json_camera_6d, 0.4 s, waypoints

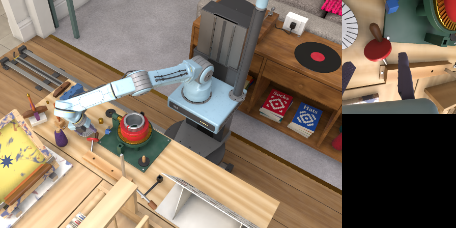R -359 75 1623, 45 50 74, 89 -14 -44, 72. Base. Camera 1423, 4 -63 -77
{"arm": {"position": [-0.359, 0.075, 1.623], "rotation": [0.111, -0.854, 0.509, 0.889, -0.144, -0.436], "gripper": 0.072}, "base": [0.000, 0.000, 0.000]}

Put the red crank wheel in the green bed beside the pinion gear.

{"arm": {"position": [-0.363, 0.082, 1.627], "rotation": [0.162, -0.857, 0.489, 0.873, -0.106, -0.476], "gripper": 0.072}, "base": [0.000, 0.000, 0.000]}
